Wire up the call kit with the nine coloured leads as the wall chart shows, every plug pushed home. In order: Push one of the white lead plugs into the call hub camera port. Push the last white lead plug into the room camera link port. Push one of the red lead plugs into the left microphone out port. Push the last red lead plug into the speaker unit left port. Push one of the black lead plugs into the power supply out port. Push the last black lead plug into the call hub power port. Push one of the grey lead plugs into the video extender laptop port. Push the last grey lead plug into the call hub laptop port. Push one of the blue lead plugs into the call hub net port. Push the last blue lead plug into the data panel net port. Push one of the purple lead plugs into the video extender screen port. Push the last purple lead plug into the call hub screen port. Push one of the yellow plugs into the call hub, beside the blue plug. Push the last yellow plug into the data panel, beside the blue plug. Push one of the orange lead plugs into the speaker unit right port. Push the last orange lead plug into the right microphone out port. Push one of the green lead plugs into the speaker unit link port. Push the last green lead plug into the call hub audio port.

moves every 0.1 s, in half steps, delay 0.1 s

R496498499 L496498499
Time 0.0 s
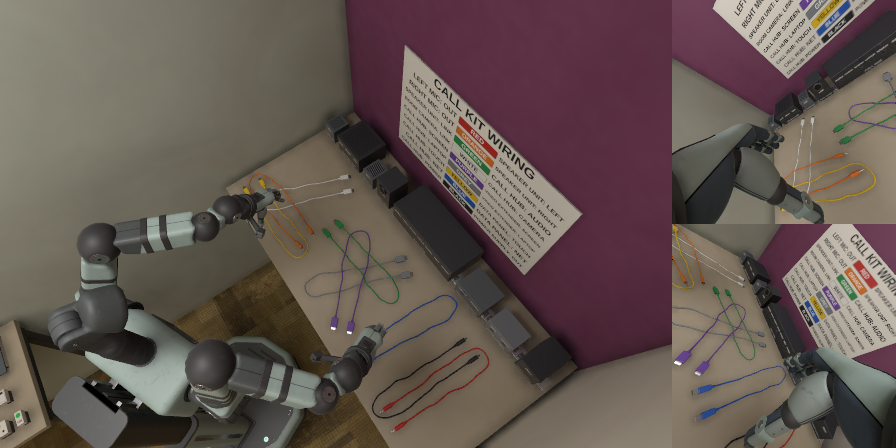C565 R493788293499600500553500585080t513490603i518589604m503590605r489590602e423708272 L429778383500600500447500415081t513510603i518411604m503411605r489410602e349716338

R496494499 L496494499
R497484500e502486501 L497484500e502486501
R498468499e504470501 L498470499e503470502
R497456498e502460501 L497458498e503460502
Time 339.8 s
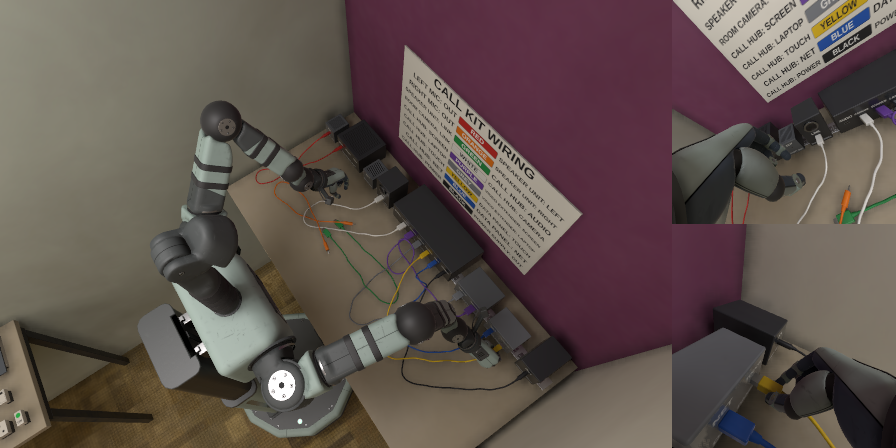C565 R584843296542587524549500413003t513529604i513551605m505538553r492536546e519743297 L477804413518598488440501420013t513478604i513443605m505463562r491466555e416698402

R503498502t501514495i503486495
Rt502517494i503483494
Rt502519493i503480492
R501498503t503522491i504478490
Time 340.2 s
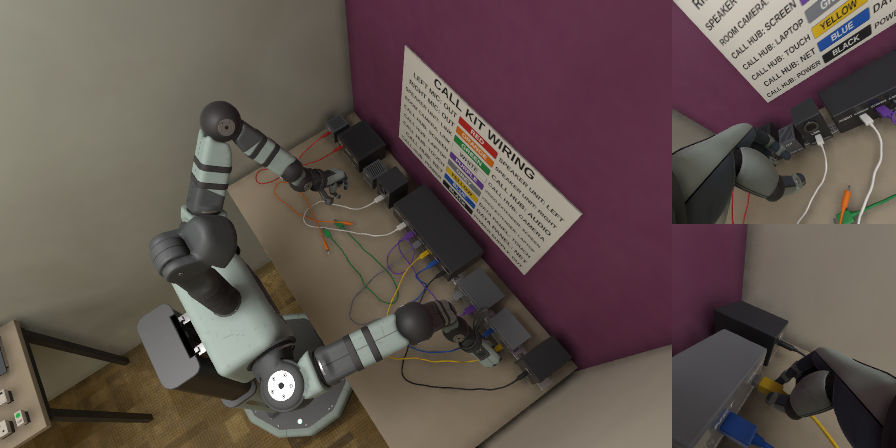C565 R585843296542587524549500413003t512529604i514551606m505538553r492536546e519743297 L477804413518598488440501420013t513478604i513443605m505463562r491466555e416698402

R501498503501500498500t503523489i501475487
Rt503525488i497473485
Rt505522491i502476489
R497498501t505514495i501485494
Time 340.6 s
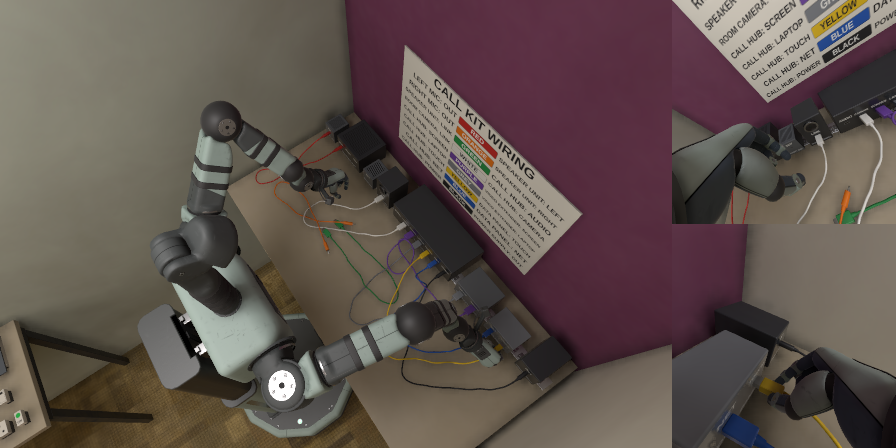C565 R585843296543587524549500413002t511530604i514551605m505538553r492536546e519743297 L477804413518598488440501420013t513478604i513443605m505463562r491466555e416698402

R499498502
R502498504t505512496i501487496
R503498502t505514495i502486495
R503498502t506517494i503484494
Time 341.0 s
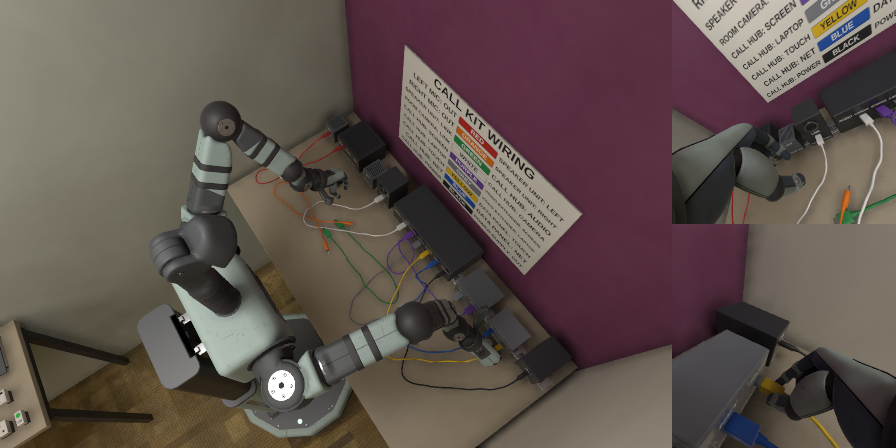C565 R585843297543587524549500413003t511529604i513551605m505538553r492536546e519743297 L477804413518598488440501420013t513478604i513443605m505463562r491466555e416698402

Rt506520493i504481492
Rt506522491i504478490
R503500502t506524490i502475488
Rt505526488i499472485
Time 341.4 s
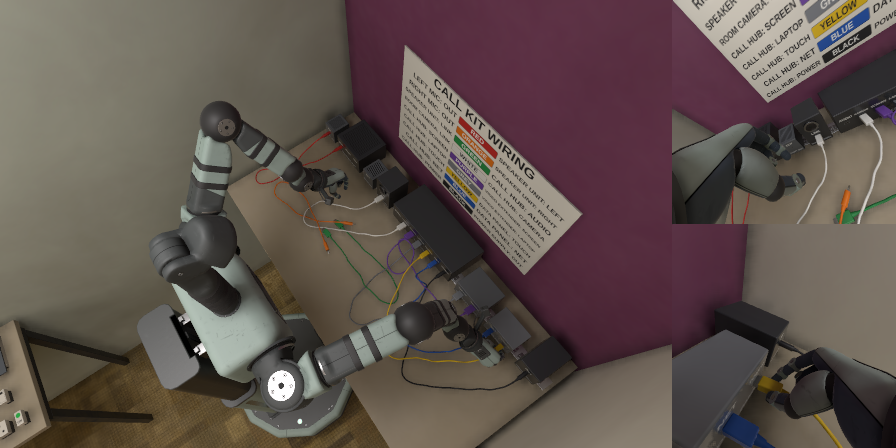C565 R585843296542587524549500413002t513530604i518551606m505538553r492536546e519744297 L477804413518598488440501420013t513478604i513443605m505463562r491466555e416698402

hold
Ri504473486
R500498500
R502498501t508531484i506470483
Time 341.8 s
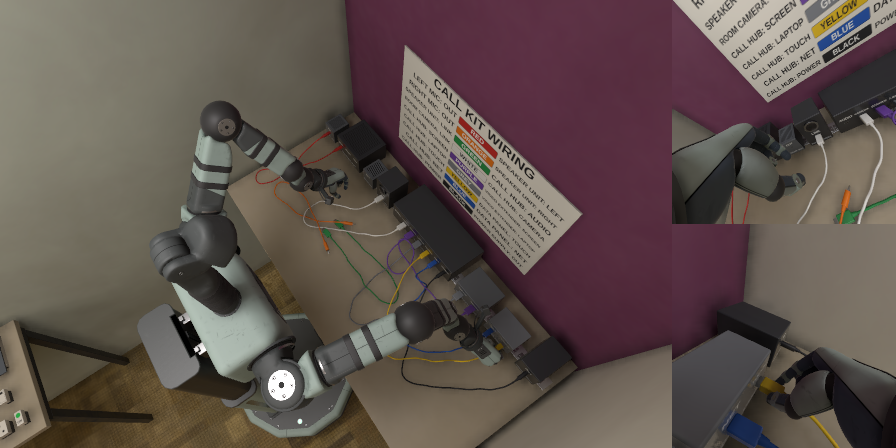C565 R586843297543587524549500413002t512530604i514551605m505538553r492536546e519744297 L477804413518598488440501420013t513478604i513443605m505463562r491466555e416698402

R503498502t508532483i506469482
R506498506t509532482
R509498508i507469482
R512498511
R513496513
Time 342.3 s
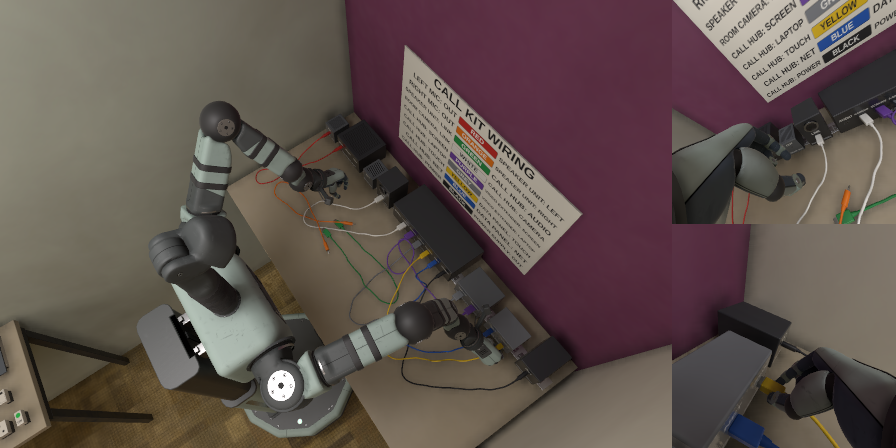C565 R586843297542587524549500413002t511530604i513551605m505538553r492536546e519744297 L477804413518598488440501420013t513478604i513443605m505463562r491466555e416698402

R514496514
R518496517
R518496519
R517498518
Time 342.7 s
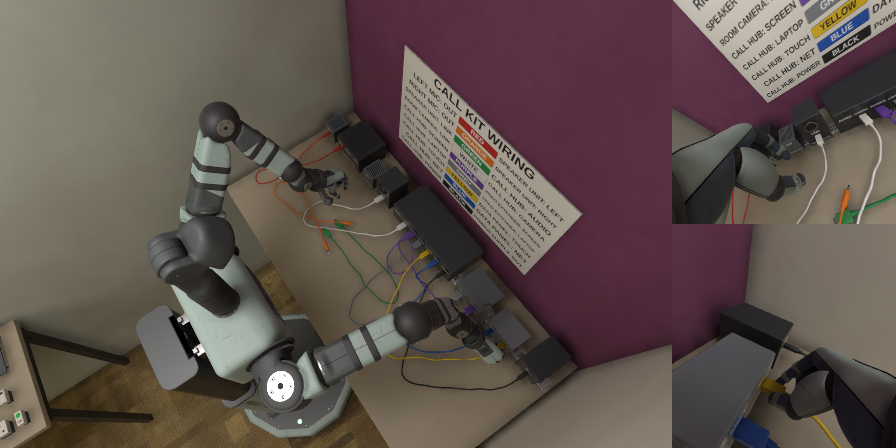C565 R587843298542588523549500413001t510531604i513551605m505538553r492536546e519745298 L477804412518598488440501420013t513478604i513443605m505463562r491466555e416698402

R515496517
R514496519t507530484
hold
hold
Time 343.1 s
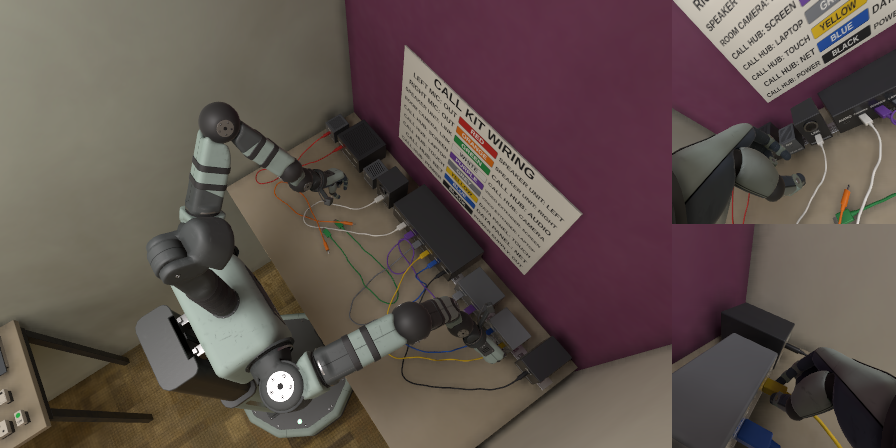C565 R588843298542588523548500412001t508532603i513552605m505538553r492536546e519746298 L477804412518598488440501420013t513478604i513443605m505463562r491466555e416698402

hold
hold
Lt500506502i500493502
Lt500517502i500482502
Lt500526500i500475500
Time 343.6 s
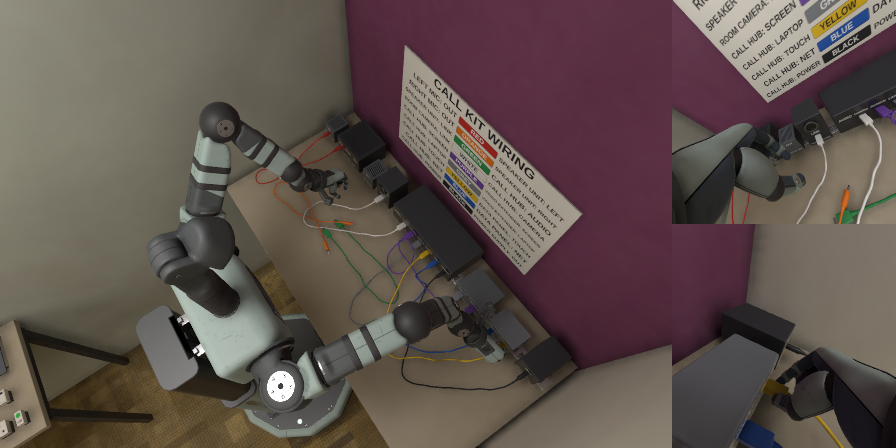C565 R588843299542588523548500412000t506532603i513552605m505538553r492536546e519747298 L477804412518598488440501420015t513479605i513441606m505463562r491466555e416698402

Lt500526497i500476497
hold
hold
hold
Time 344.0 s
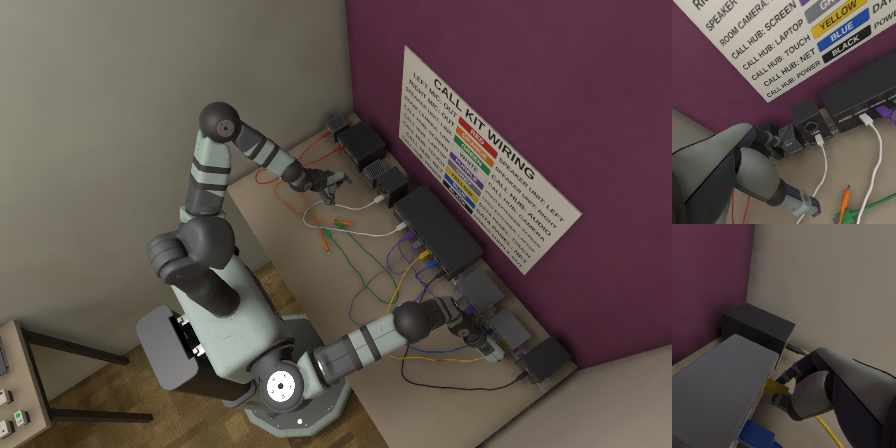C565 R588843299542588523548500412000t506532603i513552605m505538553r492536546e519747298 L477804412518598488440501420056t512507604i512413605m505463562r491466555e416698402

hold
Lt500501500
hold
R510496514t507520492i505477490 L499506502500498500500t500492501i500502501
R507494512502498501500t502505499i501494499 L497518501498494499500t500489498i500505501
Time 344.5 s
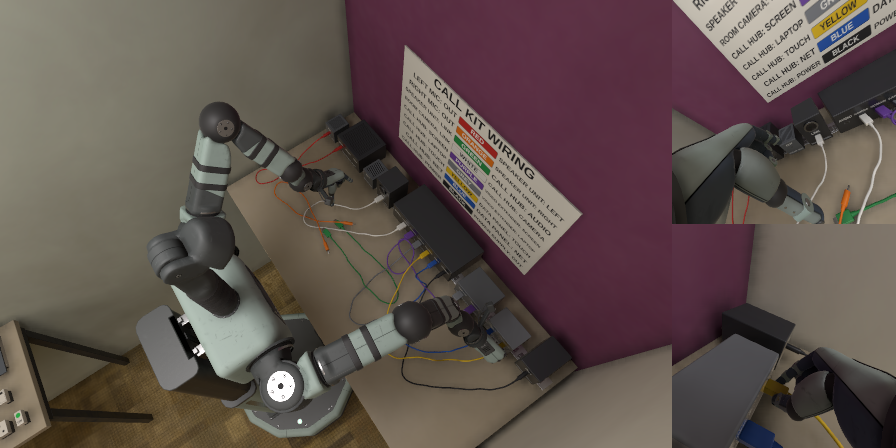C565 R588843299542588523548500412000t506532603i513552605m505538553r492536546e519747298 L477804412518598488440501420061t512511603i512411604m505463562r491466555e416698402

R503494509501498503500t500499500i500501500 L495538497497488498500t500486493i500509499
R501494506499496502500 L491562496497478498500t500488488i500510494
R494496498498498503500t501499500i500499499 L486582493498470496500t500490489i500510490
Rt500498500i500498499 L483592489497466493500t500490493i500509488
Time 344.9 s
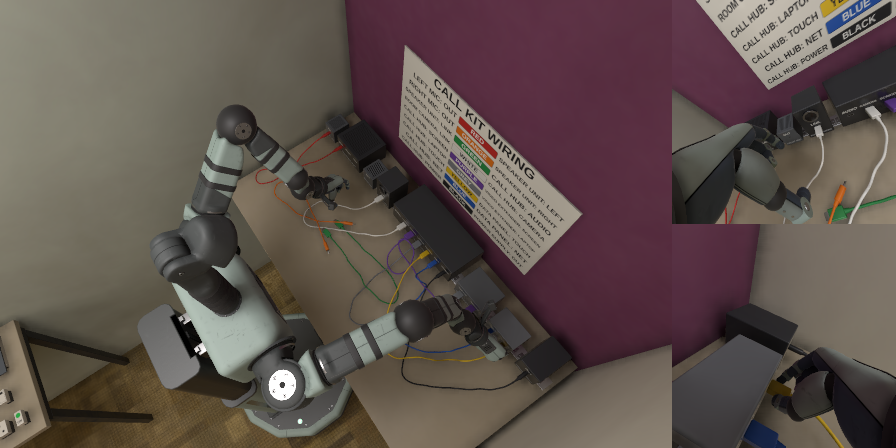C565 R589843300540589523549500413003t506531603i512556606m505538553r492536546e519745298 L476815412521597488451500413038t513494596i512423602m505463562r491466555e423703403

R495494497498500503500t500496500i500501499 L482594488497464493500t501490497i501509492
R494490498t502492501i500502499m500499504r500499503 L482592490497466493500t501491499i501510496
R491486496499500502500t505493501m500500505r500499504 L484582492500470493500t501495499i501510499
R482478490499500502500t505495501m500500505r500499504 L487562494501478496500i500505500
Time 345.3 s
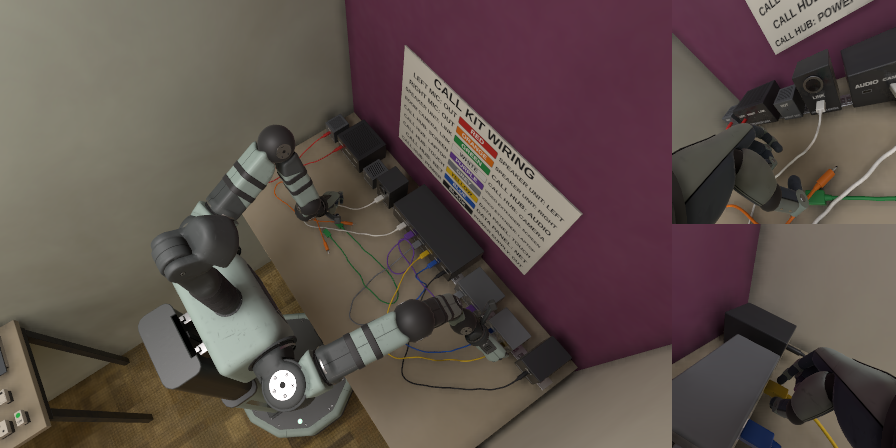C565 R588841299538590522549500413009t507526603i512558605m505537554r492535548e519744298 L473835410528596492474500403021t514483591i513435592m505463562r491466555e442721402

R471466485499498502500t504497501i500499500m500500504r500499505 L493538496499486497500t500501500i501505500
R455448484500490500500m500501503r500499505 L495516497499492497500t500501500
R442434490500478500500m500500502 Lt500499500
R432424507498462499500t501500500m500500502e472402484 Lt500499500
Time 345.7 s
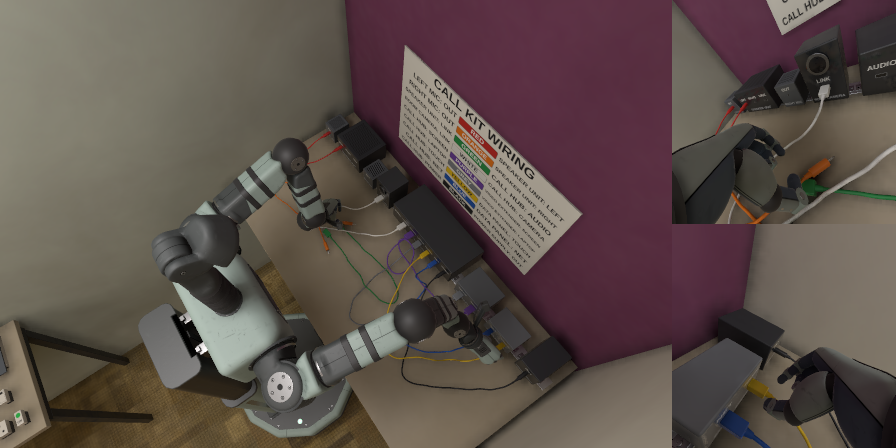C565 R581833297536590524554500416013t511522604i512558605m506538559r492534554e518733296 L472843409531595495484500401018t514482591i514442592m505463562r491466555e449732400

R428422524497450501500i500499500r500500501e462402484 Lt500495499i500506498m500501499r500500499
R428430536493442503500 Lt500499500i499500500m500501501r501500500
R430444542489438505500m500500501 Li500499500
R431462545488436507500 Lt501500500m500500501r500500501
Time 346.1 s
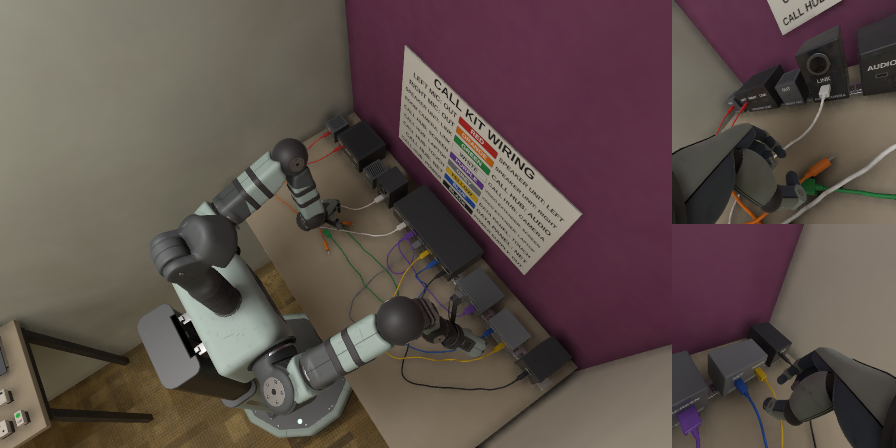C565 R565817303524592532582499443012t512522604i512557605m506537561r492534555e510712292 L472842409531595495484500401013t514479590i514444591m505464562r492466555e449732399

R431474545487436505500m500500501 Lt500499500
R433474546486436503500 Lt500499500
R432468548486438503500
R431462545486440500500
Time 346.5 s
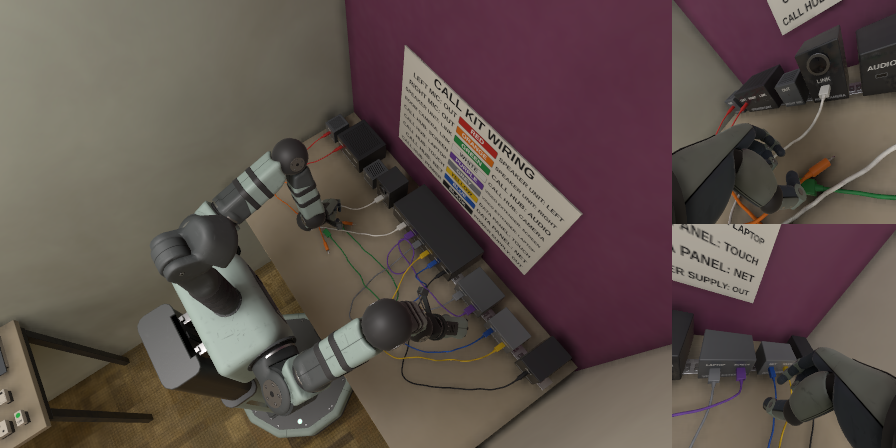C565 R550811313506595530599498487012t512522604i512557605m506537562r492534555e504702288 L472842409531595495484500401013t514479590i514442591m505464563r492466556e449732399

R440462539487446498500
R457470529491460499500
R472480517494474501500
R486490507
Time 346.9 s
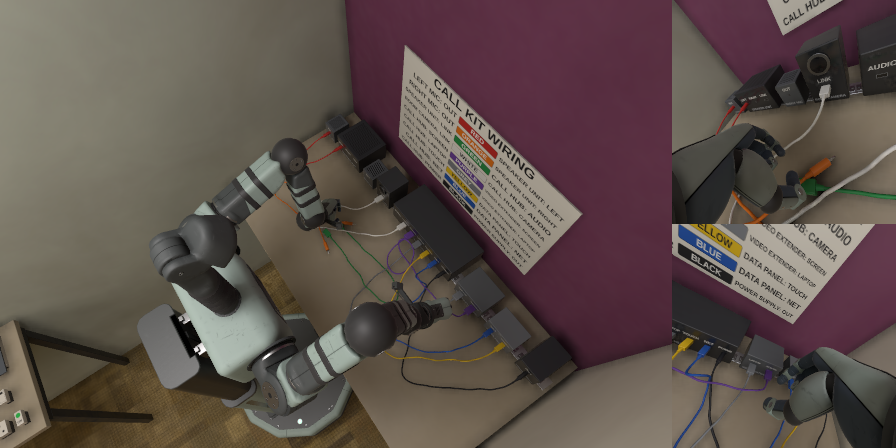C565 R538804321497598522597498522012t512522604i512557605m506537562r492534555e497694284 L472842409531595495484500401013t514479590i514442591m505464563r492466556e449732399

hold
R500500500500500500500
hold
L501502498501500503500
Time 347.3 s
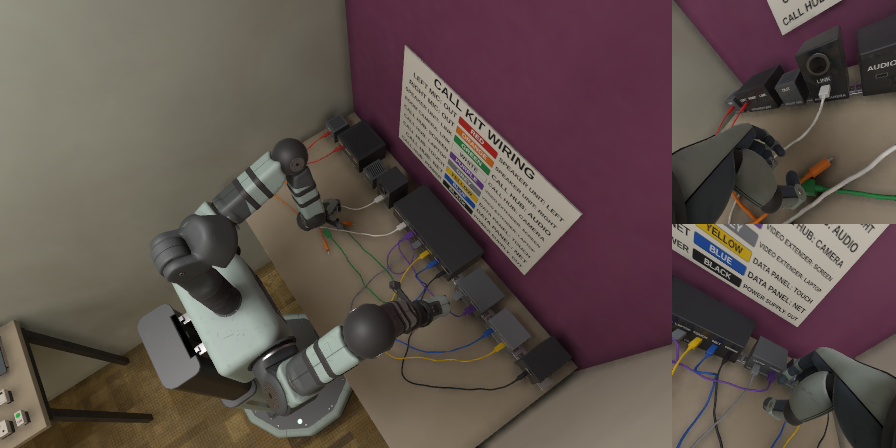C565 R538804322496598521597499525012t512522604i512557605m506537562r492534555e496693283 L472842409531595495484500401013t514479590i514442591m505464563r492466556e449732400

L513514495500500507500t500497499i500503499m500500499r500500499
L526526493502500511500t501500500i499500500m500499500r500501500
L530538491504500512500t500497499i500503499m500500499r500500499
L527540492502502511500t500501501i500500501m500500501r500500501
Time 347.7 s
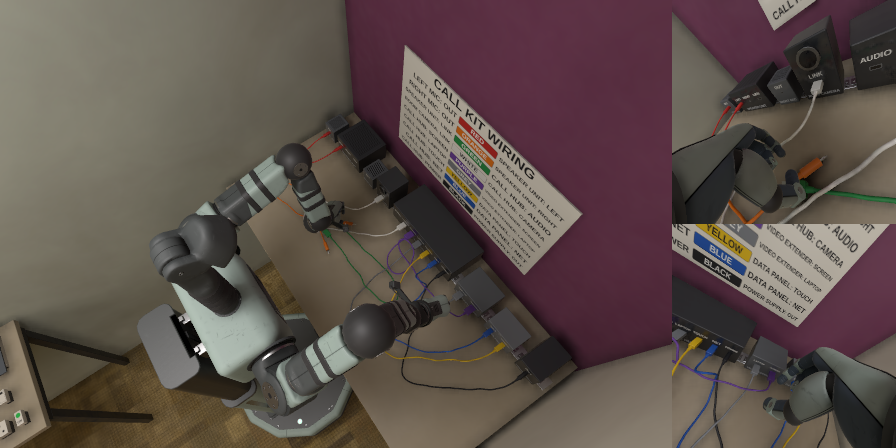C565 R538804321496598521597499525012t512522604i512557605m506537562r492534555e496693283 L476847409525597496484500401012t514478590i514443591m505463562r492466555e451735397

L513534495r500499500
L502524497501500503500r500500501
L498518499
L497512501
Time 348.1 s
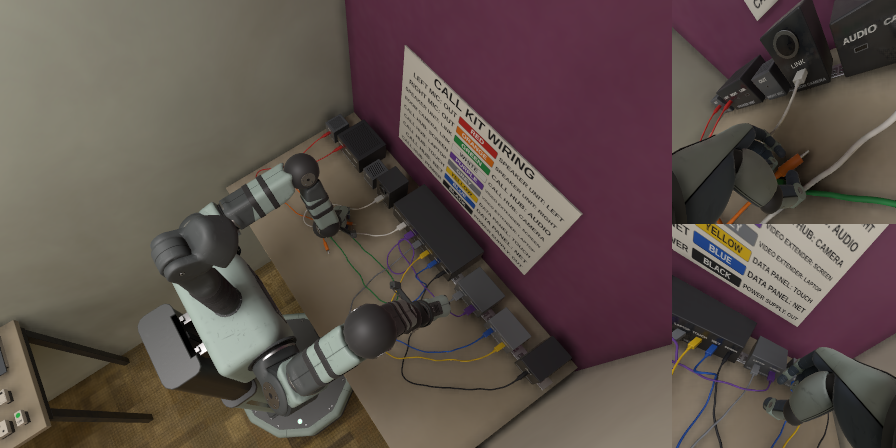C565 R538804321496598521597499525012t512522604i512557605m506537562r492534555e496693283 L479854408520598496483500401012t514478591i514443592m505464563r492466556e455742394

hold
R498498499 Lr500500499
L498500499t500499500i500501500
Lt500495500i501505500
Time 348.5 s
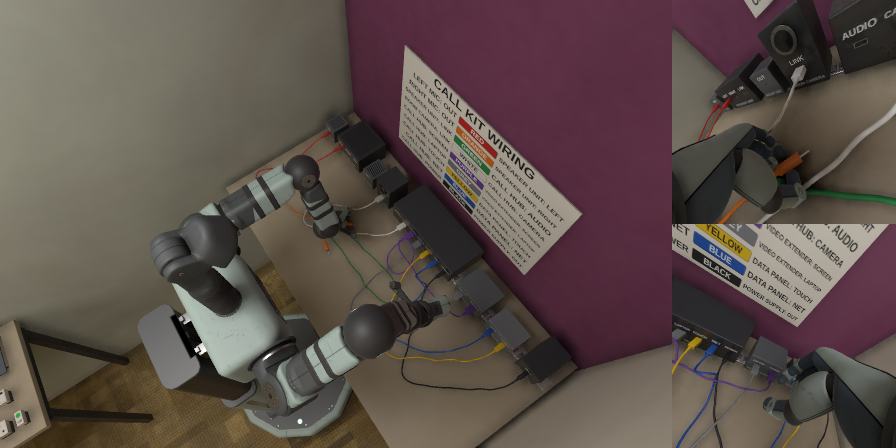C565 R538804321496598521597499525012t512522604i512557605m506537562r492534555e496693283 L478855408520598496483500401012t515478591i514443592m505464563r492466556e455743394

hold
Li501505500
Li501505500
Lt499498499i500505500
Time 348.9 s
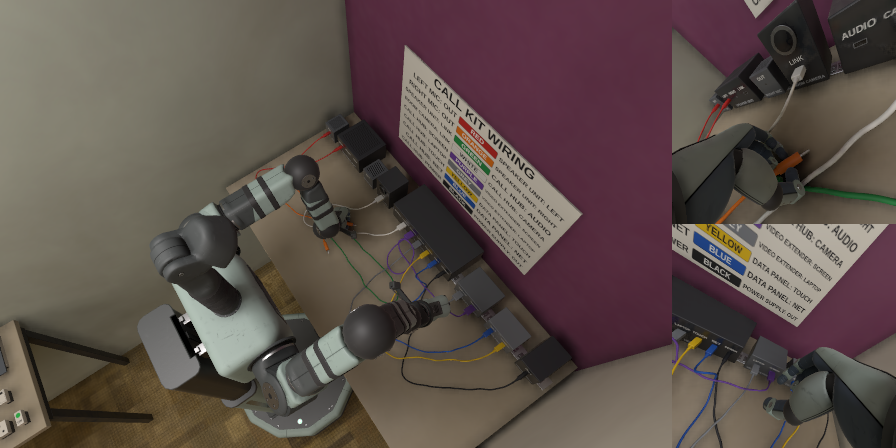C565 R538804321496598521597499525012t512522604i512557605m506537562r492534555e496693283 L478855408520598496483500401006t515475591i515449592m505464563r492466555e455743394

Lt500497499i500505500
Lt500499499i500505499
Lt500496498i501505497m500500499
Lt501489495i502511493m500500497r500500498
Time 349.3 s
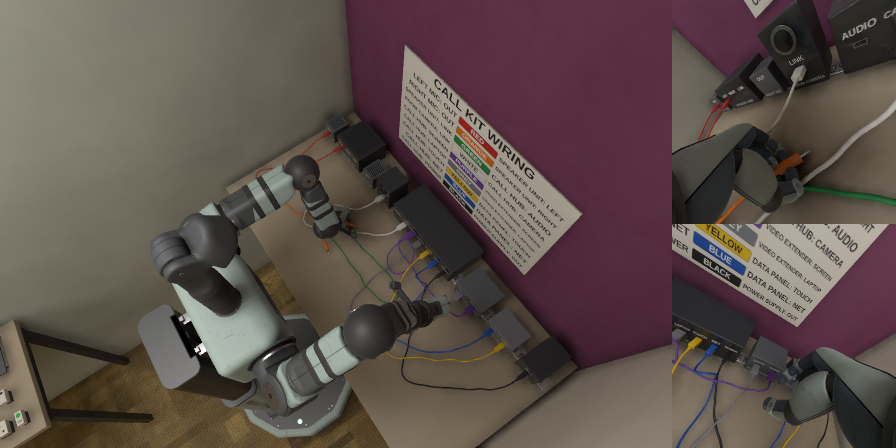C565 R538804321496598521597499525012t512522604i512557605m506537562r492534555e496693283 L478855408520598496483500401004t515474591i515453592m505464563r492466555e455743394

Lt502483491i504515489
Lm500500497r500500497
Lt502484492m500500497
Li503514491r500500498
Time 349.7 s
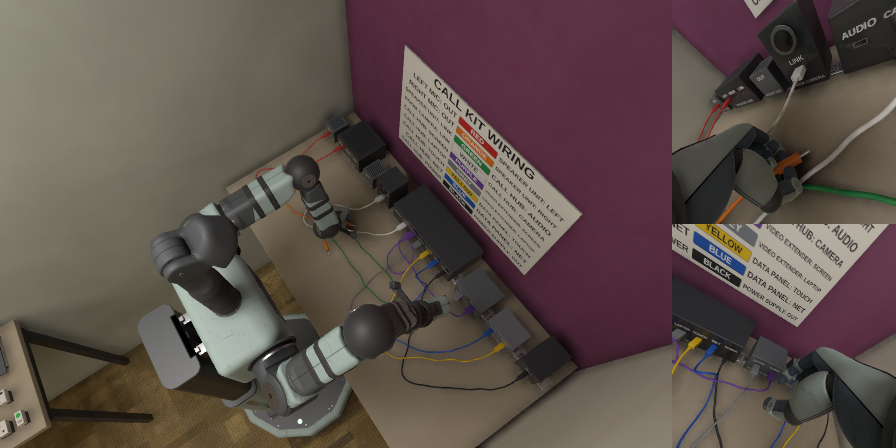C565 R538804321496598521597499525012t512522604i512557605m506537562r492534555e496693283 L478855408520598496483500401001t515472590i516454591m505463559r492466553e455744394

Lm500500497r500500498
Lr500500498
hold
Lt502484492i503515490m500500498r500499498
hold
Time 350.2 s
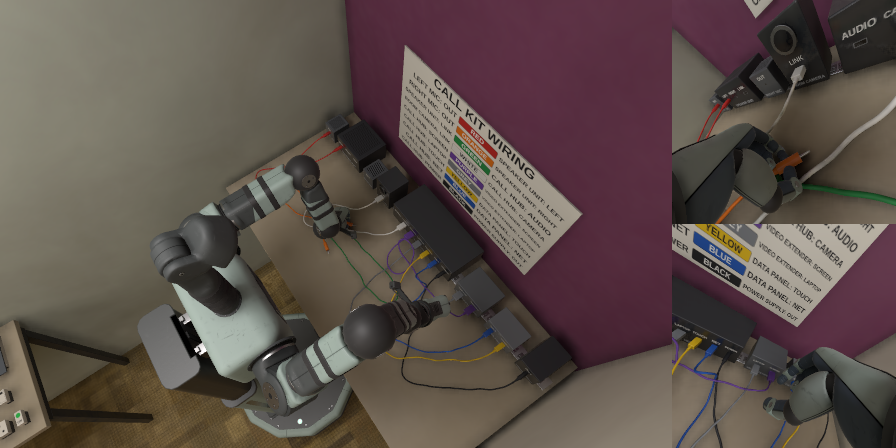C565 R538804321496598521597499525012t512522604i512557605m506537562r492534555e496693283 L478855408520598496483500401001t515472590i516454591m506463556r492466550e455744394

hold
Lm500499498r500499498
hold
L498494499
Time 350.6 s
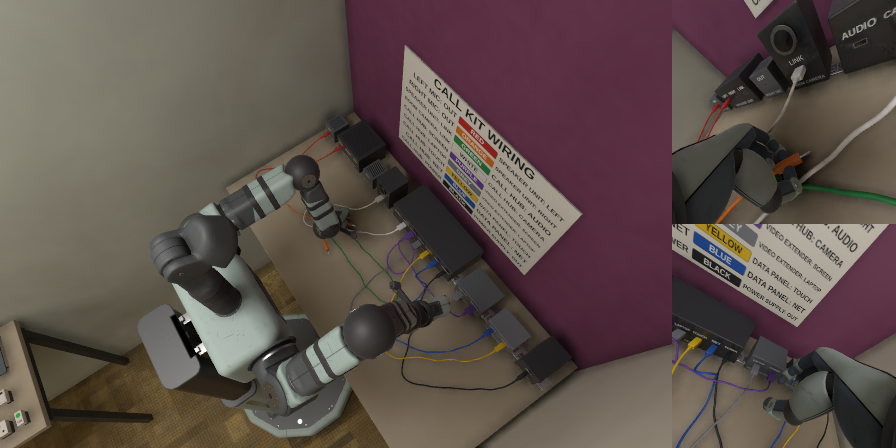C565 R538804321496598521597499525012t512522604i512557605m506537562r492534555e496693283 L478855408520598496483500401001t514472590i516454591m506463554r492465548e455744394

L497484501
L494466506500496500500
L488450514499492497500
L474442535499482497500
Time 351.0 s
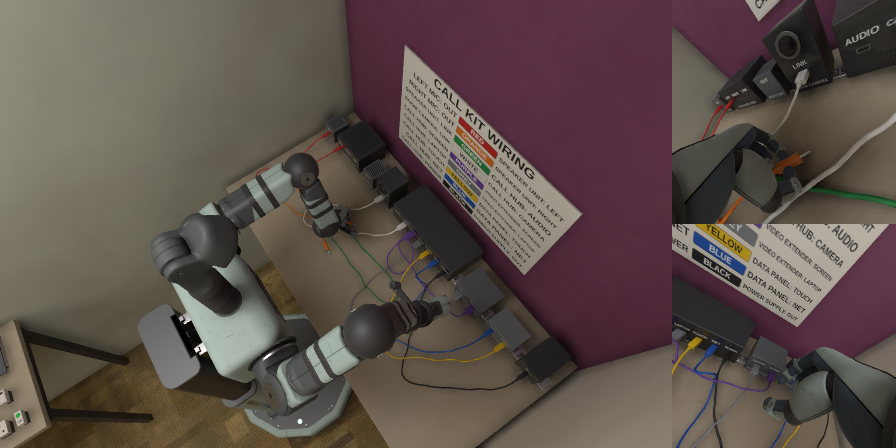C565 R538804321496598521597499525012t512522604i512557605m506537562r492534555e496693283 L478851408520598497484500401001t514472590i516454591m506462553r492464547e454740395

L459442557501470496500
L448456578502460494500
L439472591500454493500
L435486596500452493500
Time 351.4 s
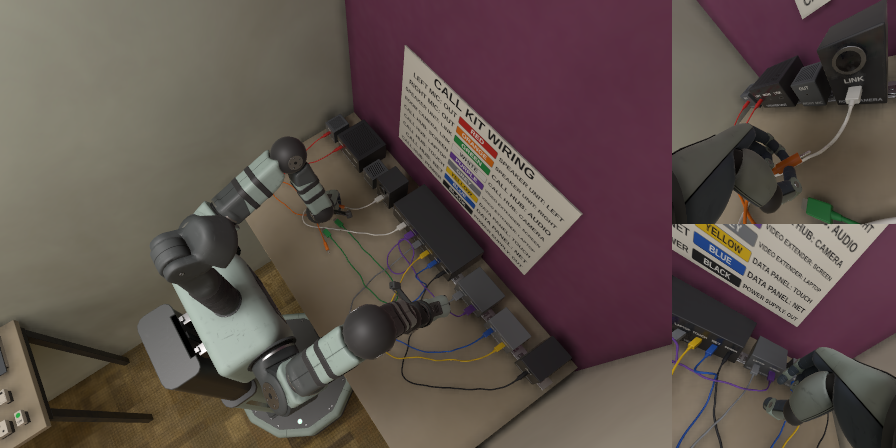C565 R538804321496598521597499525012t512522604i512557605m506537562r492534555e496693283 L471840420524597502505501400001t514472590i516454591m506462553r492464547e447730401

L436498595502452494500
L439508591503452495500
L446516587503456495500
L466524571502468497500
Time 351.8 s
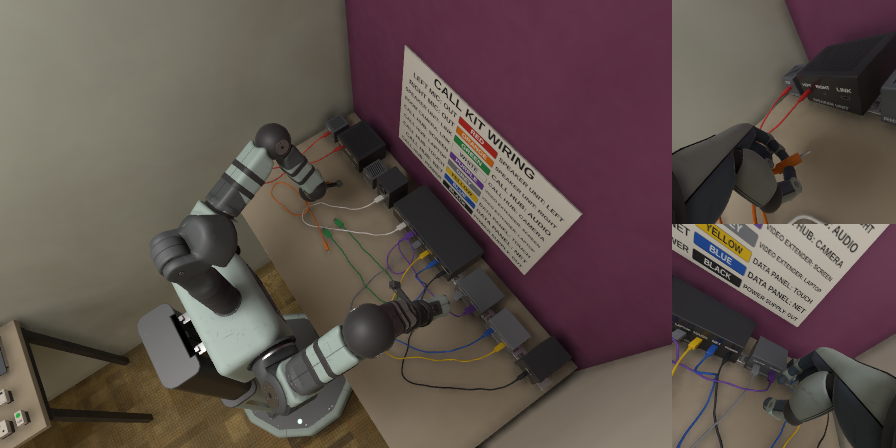C565 R538804322496598521597499525012t512522604i512557605m506537562r492534555e496693283 L457839442526596512540500409001t514472590i516454591m506462553r492464547e437730410

L488528557502478497500
L509524540501488498500
L522518524
L521510512
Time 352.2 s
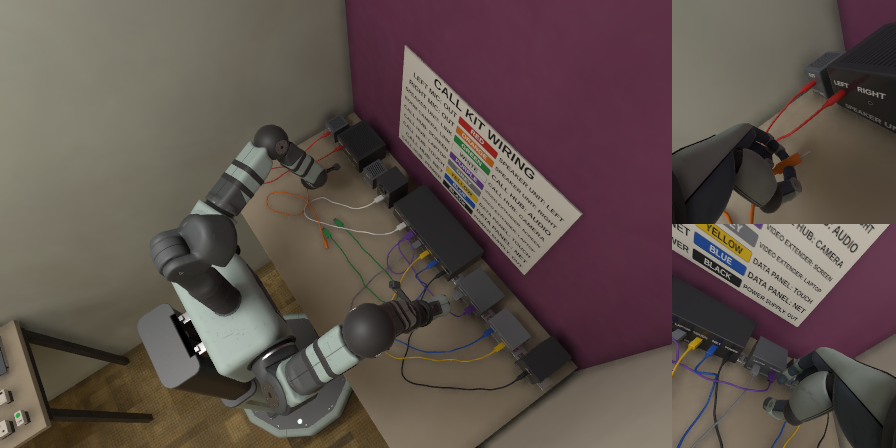C565 R538804322496598521597499525012t512522604i512557605m506537562r492534555e496693283 L454845455526595517557500418001t514472590i516454591m506462553r492464547e435738414

L514502504
hold
hold
hold
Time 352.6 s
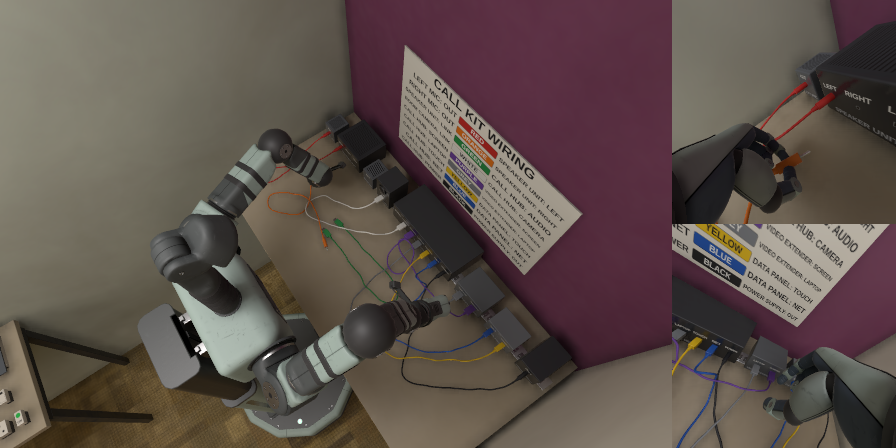C565 R538804321496598521597499525012t512522604i512557605m506537562r492534555e496693283 L458847457526595517557500418001t514472590i516454591m506462553r492464547e437740413

L507498507502496497500
L519496515503492495500
L528496519503490495500
L532496521503488495500
